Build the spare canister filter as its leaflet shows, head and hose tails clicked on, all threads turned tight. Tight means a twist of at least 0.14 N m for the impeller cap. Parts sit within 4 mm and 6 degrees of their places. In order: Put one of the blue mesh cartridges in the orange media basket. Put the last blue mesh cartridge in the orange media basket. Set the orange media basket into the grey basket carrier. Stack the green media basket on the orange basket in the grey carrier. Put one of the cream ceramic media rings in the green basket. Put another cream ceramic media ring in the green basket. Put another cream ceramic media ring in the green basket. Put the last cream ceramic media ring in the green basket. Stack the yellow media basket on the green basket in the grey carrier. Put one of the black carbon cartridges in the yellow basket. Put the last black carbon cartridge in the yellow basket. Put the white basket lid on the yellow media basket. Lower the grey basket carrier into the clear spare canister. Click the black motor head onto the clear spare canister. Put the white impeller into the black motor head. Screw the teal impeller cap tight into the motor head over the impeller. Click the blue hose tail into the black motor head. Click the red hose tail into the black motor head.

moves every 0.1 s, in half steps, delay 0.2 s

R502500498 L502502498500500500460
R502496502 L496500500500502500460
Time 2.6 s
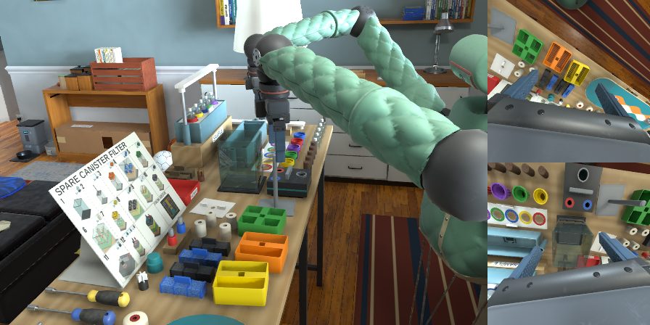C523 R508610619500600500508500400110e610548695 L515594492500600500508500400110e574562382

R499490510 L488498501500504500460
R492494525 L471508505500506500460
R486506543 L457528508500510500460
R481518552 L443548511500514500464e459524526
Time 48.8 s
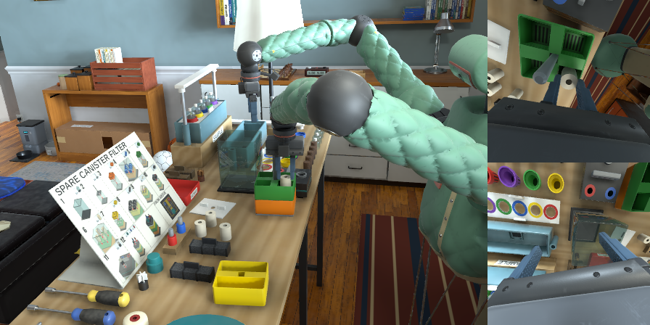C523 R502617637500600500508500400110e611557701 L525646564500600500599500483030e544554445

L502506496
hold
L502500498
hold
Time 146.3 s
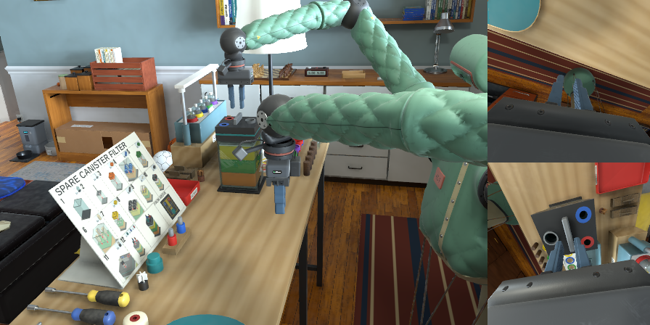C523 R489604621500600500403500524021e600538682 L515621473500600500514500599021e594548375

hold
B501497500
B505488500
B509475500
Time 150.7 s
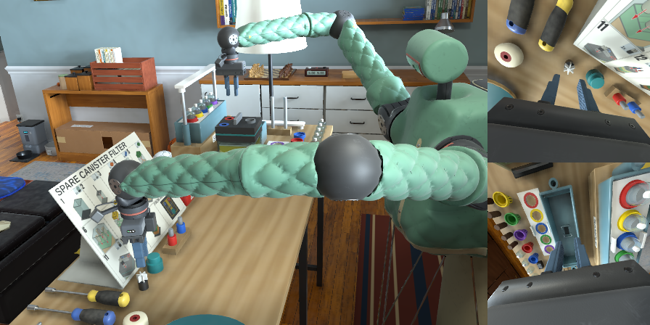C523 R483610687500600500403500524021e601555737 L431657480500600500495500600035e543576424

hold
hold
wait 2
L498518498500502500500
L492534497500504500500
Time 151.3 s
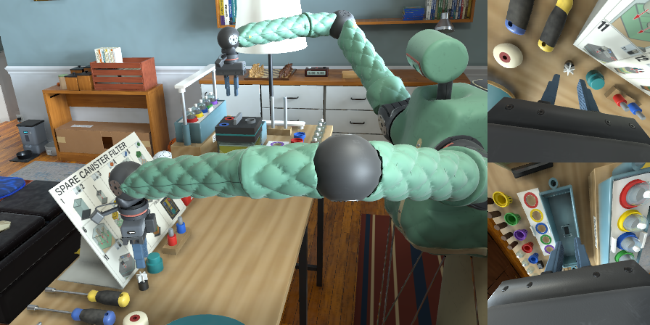C523 R483610687500600500403500524021e601555737 L430657480500600500495500600035e543576424

L494542497500504500500
L498540498
L502532496
L502520496
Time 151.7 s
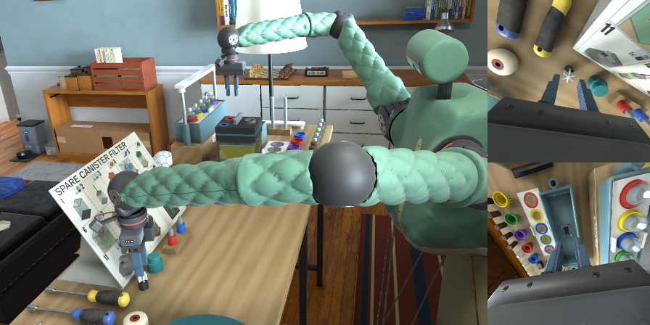C523 R482610687500600500403500524021e600555737 L429664480500600500497500600035e541579425

L502508498
hold
hold
L502502498
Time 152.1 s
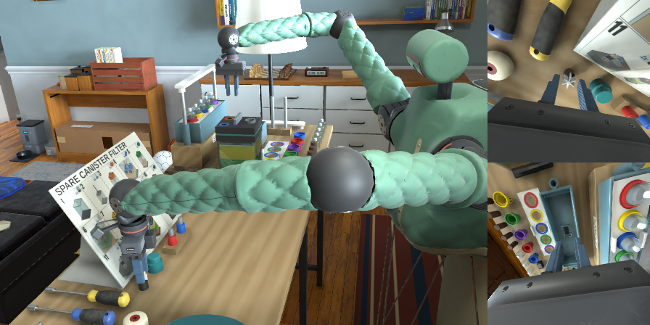C523 R483610687500600500403500524021e601555737 L429668479500600500497500600035e540581424

hold
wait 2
L504500498502502500483
hold
L502502498500500500500
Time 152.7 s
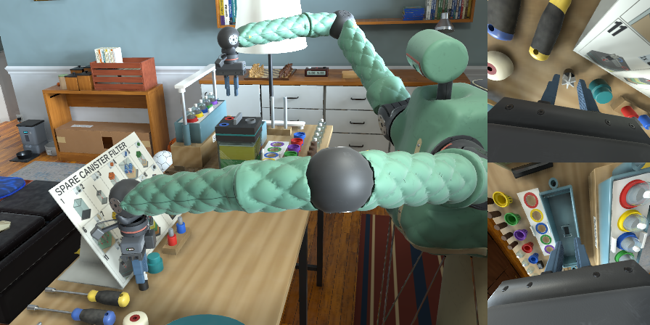C523 R483610687500600500403500524021e601555737 L429668479500600500497500600035e540582424

hold
L502492498
L502474498
L502450498e497482514
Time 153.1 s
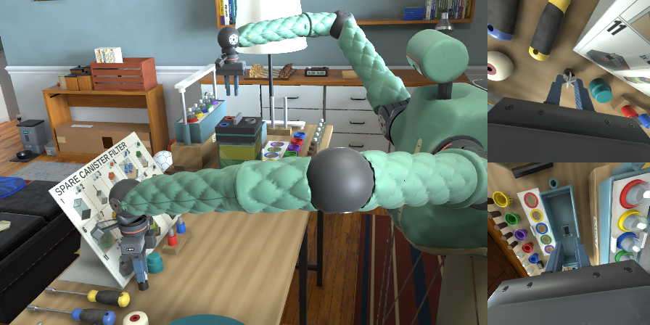C523 R483610687500600500403500524021e601555737 L429668479500600500498500600024e540582424

L504432498e498472516
L509422509
L517426528500498500500
L528430549500496500500
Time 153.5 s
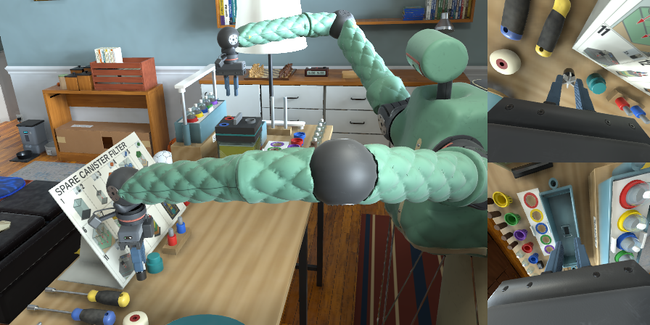C523 R482610687500600500403500524021e601554737 L429658479500600500498500600024e542577424

L536432564500496500500
L541440574500496500500e497462534
L545444579500494500500e494462538
L546448585500494500500e492464539
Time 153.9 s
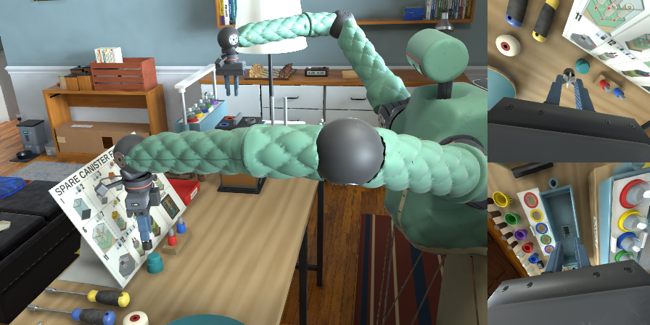C523 R483610687500600500403500524021e601554737 L434642490500600500496500600024e544569427

L546452583502494498500e490468539
L548454585502496498500
L548456585500496500500
L548458587500494500500
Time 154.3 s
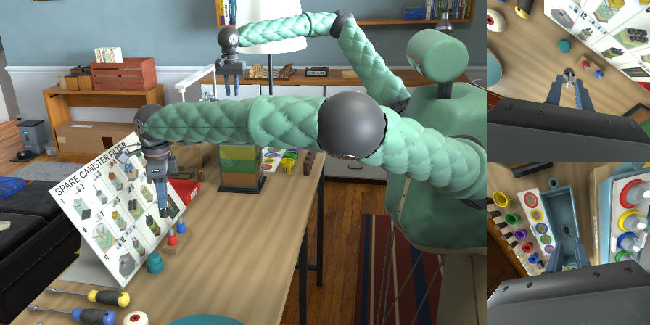C523 R483610687500600500403500524021e600554737 L443630508500600500491500600024e546559433

L548460587500494500500e489468551
L550462587500494500500e491466553
L550462587e489470555
L550464587502496500500e489472557
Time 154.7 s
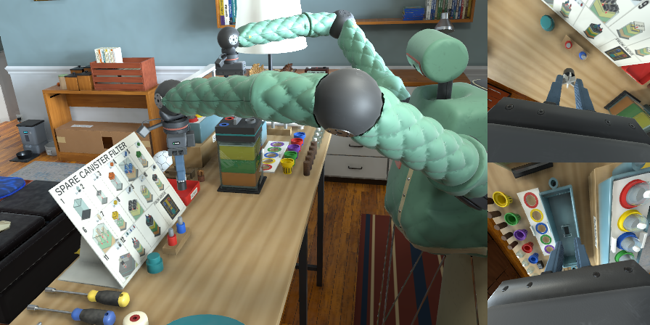C523 R483610687500600500403500524021e600554737 L453621527500600500487500599024e546551440

L548466587502494498500e488472559
L548468587500494498500
L550466591500494500500
L550468589500494500500
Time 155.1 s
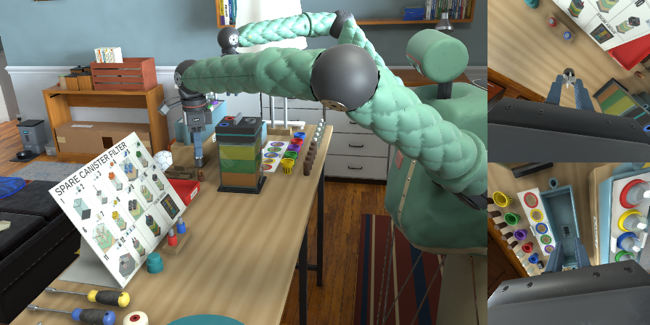C523 R483610687500600500403500524021e600554737 L464613547500600500483500599024e546543451

L550470587502496500500
L550470589502496500500e493476572
L550472589500494500500
L552472591500494500500
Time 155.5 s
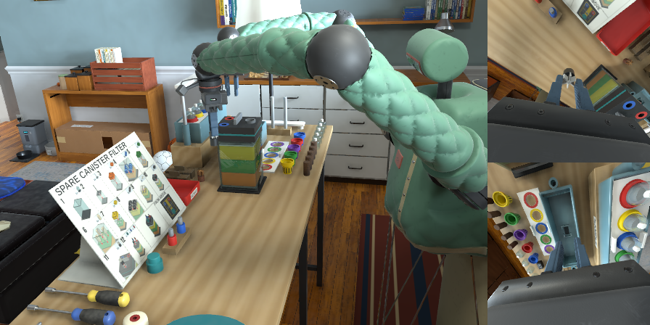C523 R483610688500600500403500524021e600554737 L474606567500600500479500598024e546536463

L552476591502496500500
L552478591502496500500
L550480587500496500500e498484582
L550482589500496500500e500484586
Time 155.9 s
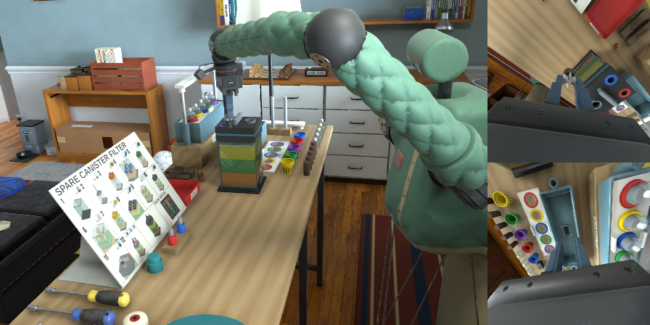C523 R483610688500600500403500524021e600554737 L485600588500600500476500597024e547530477

L546486585502496500500e498490582
L541496572e495498572
L535502558500498500500e492504560
L524508538e490508545
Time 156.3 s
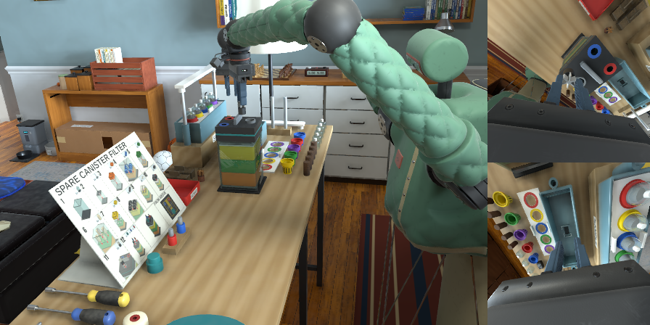C523 R483610688500600500403500524021e600554737 L495596608500600500473500596024e549525493

L516512520
L508512505
L504506500
hold
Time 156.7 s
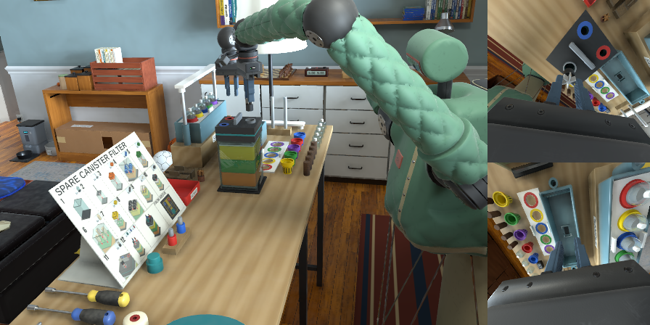C523 R483610687500600500403500524021e600554736 L500598618500600500472500596024e549525501

hold
hold
hold
hold
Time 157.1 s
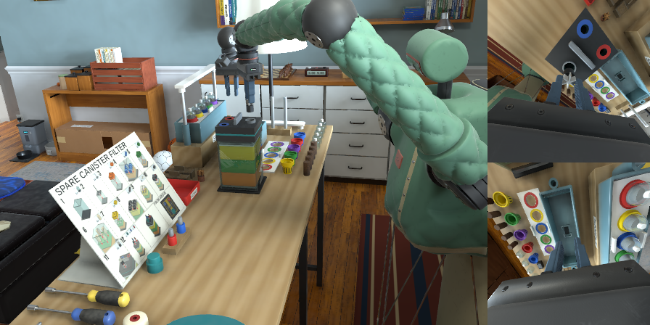C523 R483610687500600500403500524021e600554737 L500598618501600500472500596024e548525501

hold
hold
hold
L502500496
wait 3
L502514496
L502528498
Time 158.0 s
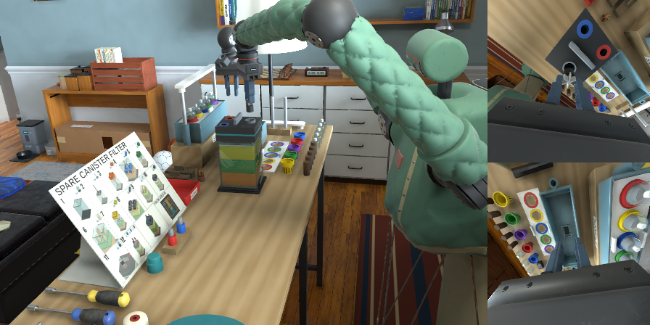C523 R483610687500600500403500524021e600554737 L500598618500600500472500596024e548525501

L502536498
L502536498
L504532498
L504530498
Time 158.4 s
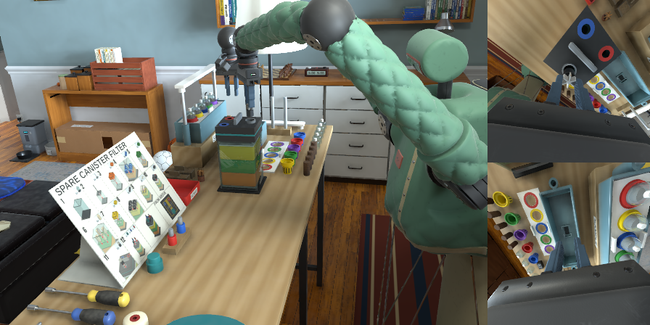C523 R483610687500600500403500524021e600554737 L500603618500600500472500596024e547526501

L502532496
L502532496
L502524498
L502516498
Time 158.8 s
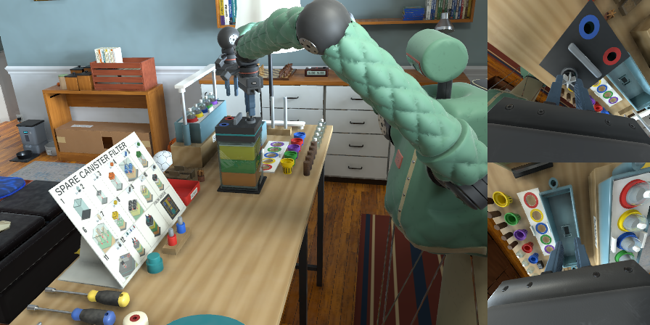C523 R483610687500600500403500524021e600554737 L500610618500600500472500596024e545528502

hold
L504502498
hold
hold
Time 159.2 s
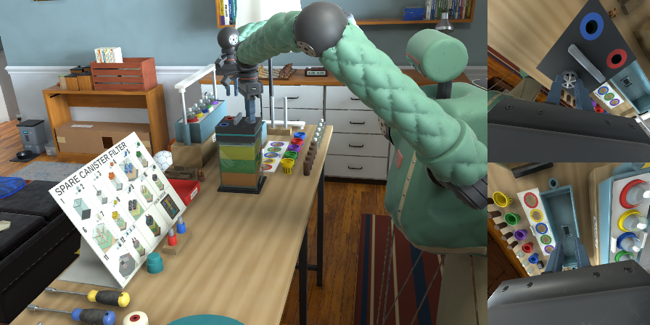C523 R483610687500600500403500524021e600554737 L500614618500600500472500596024e544529502

L502502496500500500521
hold
hold
hold
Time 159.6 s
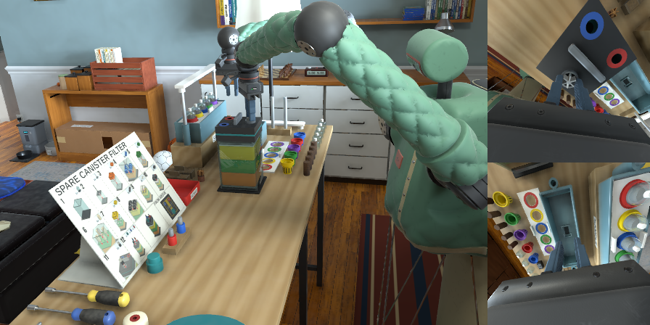C523 R483610687500600500403500524021e600554737 L500614618500600500472500596024e544529502

L502498498
L502484498
L501468494
L492464477500504500500
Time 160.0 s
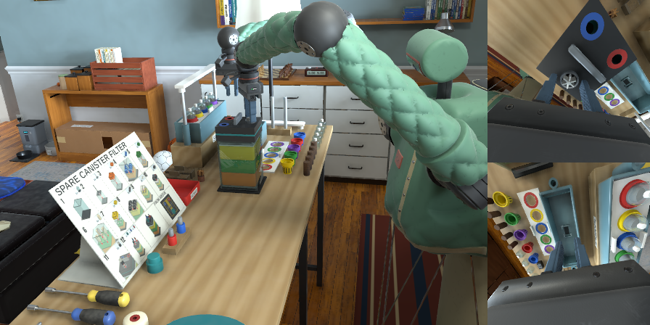C523 R483610687500600500403500524021e600554737 L500614618500600500472500596045e544529502

L482470458500506500500e498502478
L468482433502508500500
L458494416500512500500
L455508407500514500500
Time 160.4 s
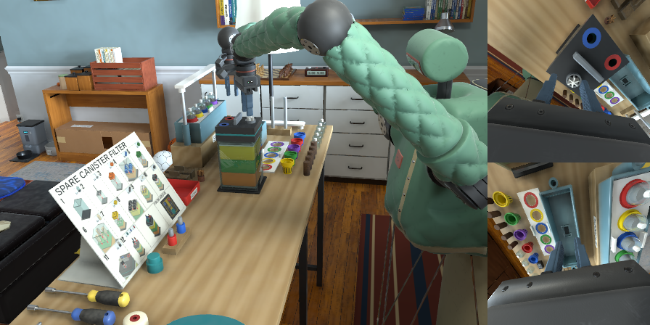C523 R483610688500600500403500524021e600554737 L497606612500600500475500597045e545528498

L453514407500512500500
L452518409500512500500
L454520409500512502500e487530449
L454524409500512502500e489530451
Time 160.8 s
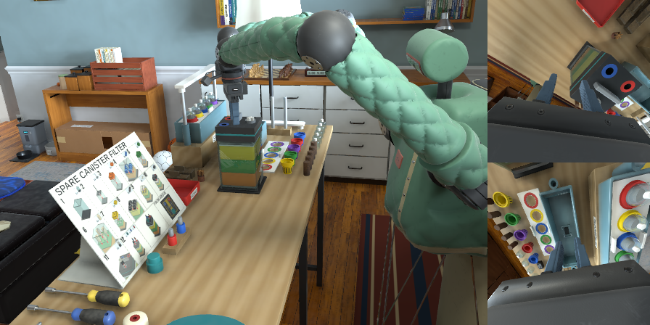C523 R482610687500600500403500524021e600554737 L486608592501600501484499599045e543532482

L455526407500514500500
L454530409498512500500
L452532411500512500500
L454532411500512502500
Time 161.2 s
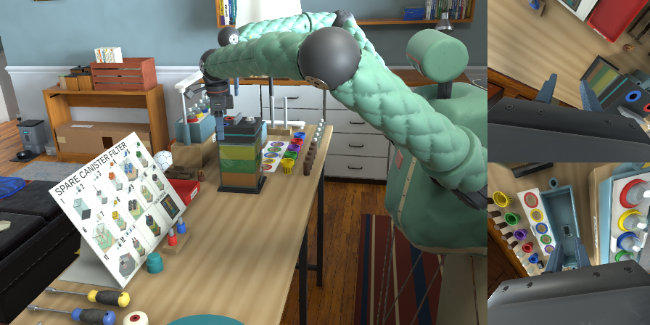C523 R483610688500600500403500524021e600554737 L475613572500600501494499600045e542538467

L456532411500512502500e490536459
L456534411500512500500e489536463
L454534411500510500500
L454538411500510500500
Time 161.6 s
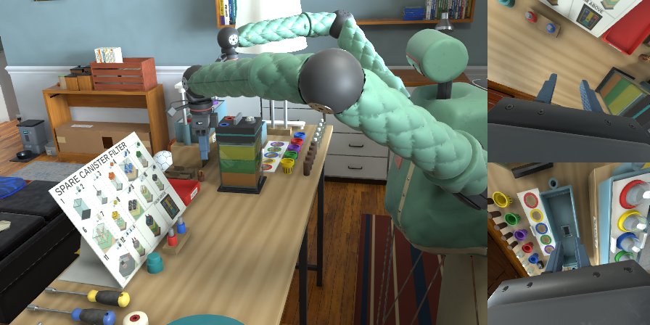C523 R482610687500600500403500524021e600554737 L465621553500600501503499600045e542546454

L454540411498510502500
L456540413498510502500
L456540415500510500500
L458544416500510500500e488542477
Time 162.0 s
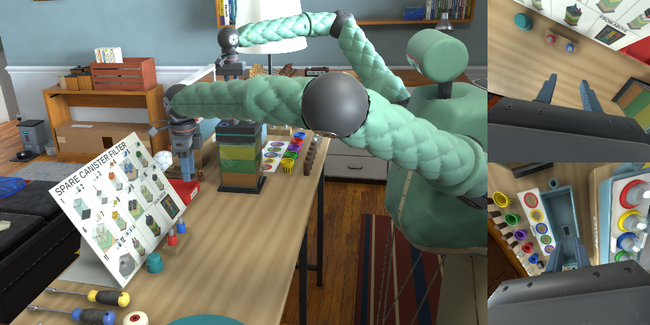C523 R483610687500600500403500524021e600554737 L454629534500600500511500599045e541554444

L458548416500510502500e490540479
L460550418500510502500e488542483
L459552420500508500500
L463552428500506500500
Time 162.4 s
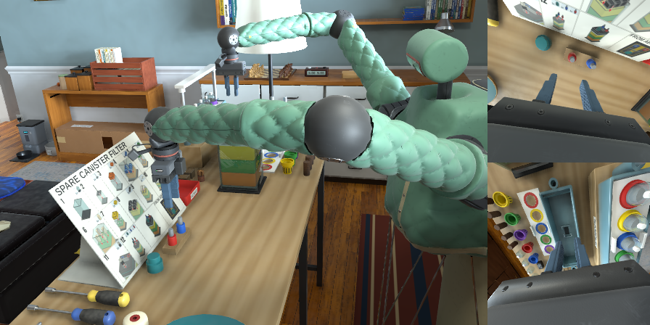C523 R483610687500600500403500524021e600554737 L444639516500600500519500598045e541563436

L468556437
L478550454500502502500
L485546466
L494532481
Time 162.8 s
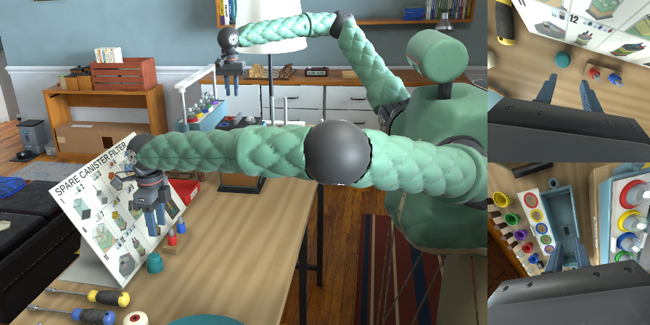C523 R482610687500600500403500524021e600555737 L436650501501600500522500597045e540572431

L499522492
hold
L502504498
hold
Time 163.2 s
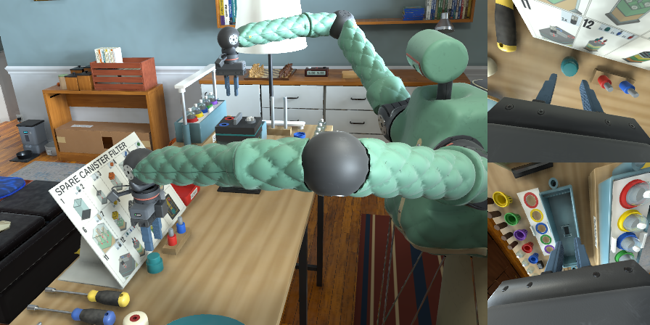C523 R483610687500600500403500524021e601555737 L434657498500600500523500597045e539576429

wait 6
L502500500
hold
hold
hold
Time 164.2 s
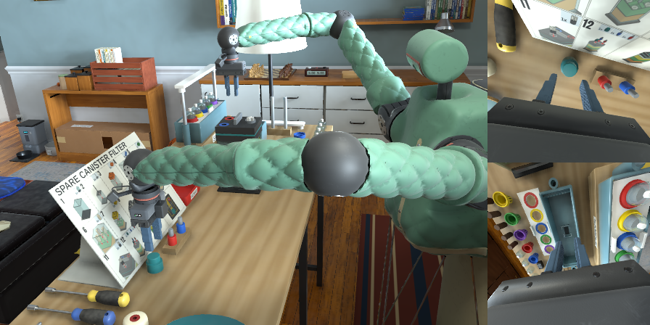C523 R483610687500600500403500524021e601555737 L434657498500600500523500597045e539576429

L498512500
L496526500e478514520
L496538502e478518520
L498542502e476522518
L500540500
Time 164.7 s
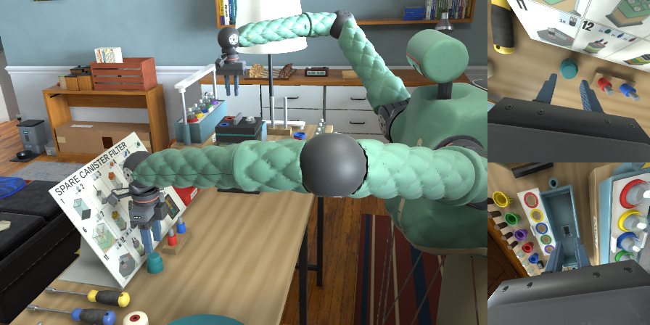C523 R483610687500600500403500524021e601555737 L433659498500600500523500597045e538577430

L502530498500500500500
L504520496
L502512498
L502508498
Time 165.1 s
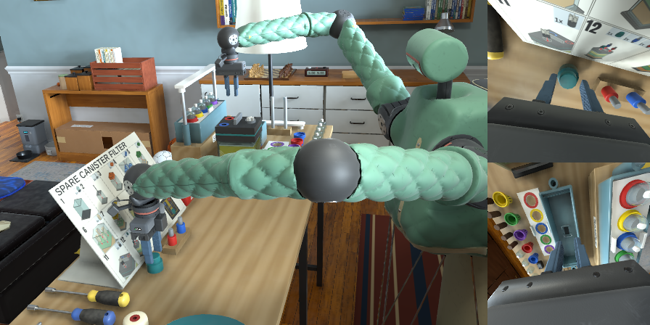C523 R482610687500600500403500524021e600554737 L433668499500600500523500597045e536580430

hold
hold
hold
hold
